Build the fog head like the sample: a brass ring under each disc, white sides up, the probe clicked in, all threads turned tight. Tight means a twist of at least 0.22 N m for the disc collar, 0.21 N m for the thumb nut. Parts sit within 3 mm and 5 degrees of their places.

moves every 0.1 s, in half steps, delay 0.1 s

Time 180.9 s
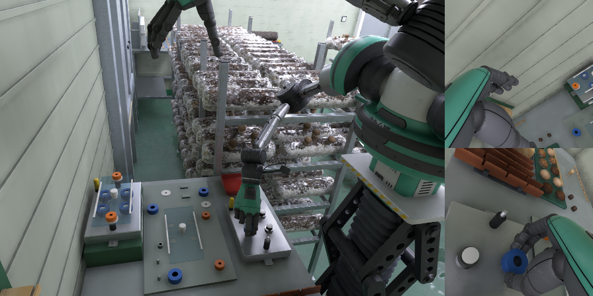C529 R532666426501600500470500404031t514523625i524568625m507570625r490541557l478541552e576592519 L485529396501600500597499522096t515512623i521394624m504394625r487393622l472396602e567511345

R498498500502606500500t503515496r500501499l500501499e606572475
R498498500502610502500
R498498502502614502500
R496498503502618500500r499501499
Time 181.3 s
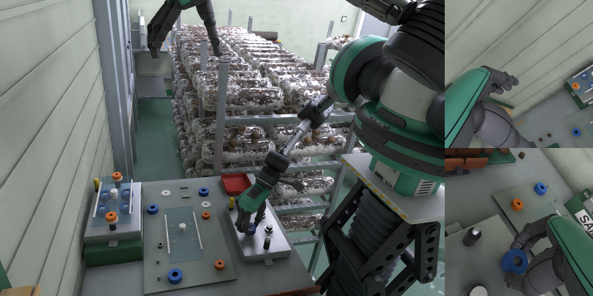C529 R532666426501600499412500452031t515524624i524568625m507570625r490542556l478542551e598607510 L485529396501600500597499522096t515512623i521394624m504394625r487393622l472396602e567511345

R496498503502620500500e587570372
R498498504504618500500
R500498504504618499500e520540372
R500498502502604498500e477526408
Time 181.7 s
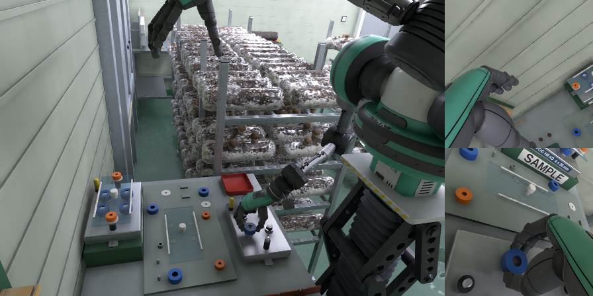C529 R532666426500600499406501534031t517523624i524568625m507569625r490543556l478542551e612619484 L486529396501600500597499522096t515512623i521394624m504394625r487393622l472396602e567511345

R500496502502560500500
R500496502502520500500
hold
hold
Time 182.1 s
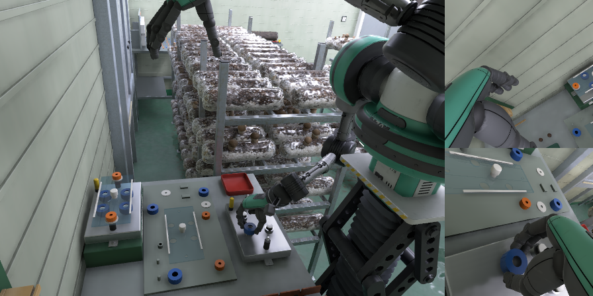C529 R532666426499600500418500557031t516522624i524568625m507569625r490543556l478542551e608621477 L485529396501600500597499522096t515512623i521394624m504394625r487393622l472396602e567511345

R502500500500500500500
hold
hold
hold
R500498502500452498500t500512498i499495499m500496499
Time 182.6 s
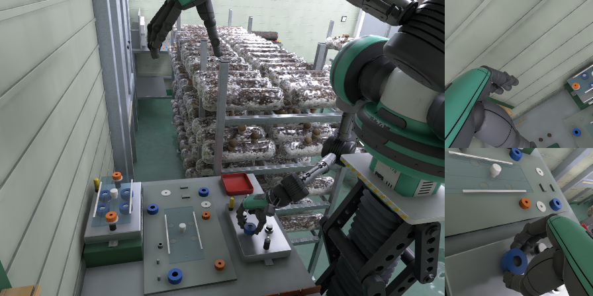C529 R532666426499600500418499558031t516523624i524568625m507569625r490543556l478542551e608621477 L485529396501600500597499522096t515512623i521394624m504394625r487393622l472396602e567511345

R500498502500406500500t500504500i500498500m500498500
R500496502500384502500t500499500i500501500m500501500e462454640
R500498502500382502500t499499500i500501500
R500498500500382500500t499498500i500502500m500502500
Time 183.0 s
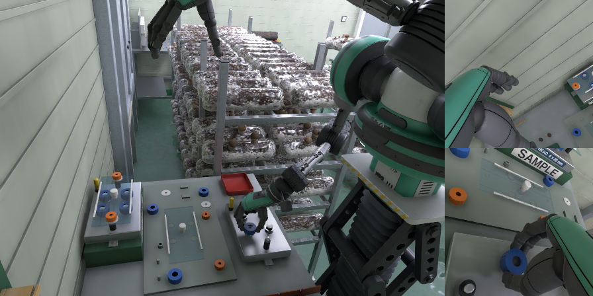C529 R532666426500600501400500499033t518521625i524569626m506570625r490543556l478542551e602613502 L486529396501600500597499522096t515512623i521394624m504394625r487393622l472396602e567511345

R502498496498382500500t499498500i500502500m500503500
R505498495498384500500t500497500i500503500m500504500
R502498498498390500500
R500498502498398500500t499499500i500503500m500502500r500500503l500498504
